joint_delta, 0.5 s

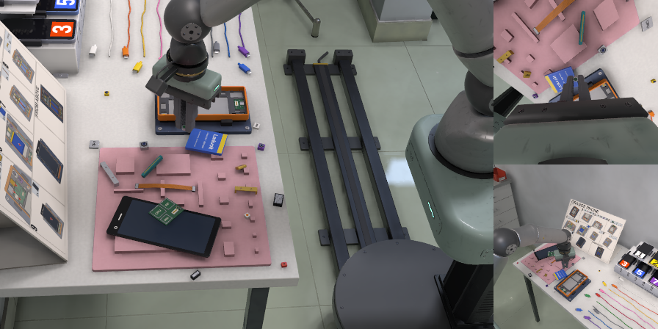R joints 11 33 13 93 -8 54 -54, 592 -20 56, 0 0 -100, 85 -53 0, 9. Torso joints 414. Camera 645 897 918, -13 -68 -72, -99 10 8

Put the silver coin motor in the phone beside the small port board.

R600428548637481444261498
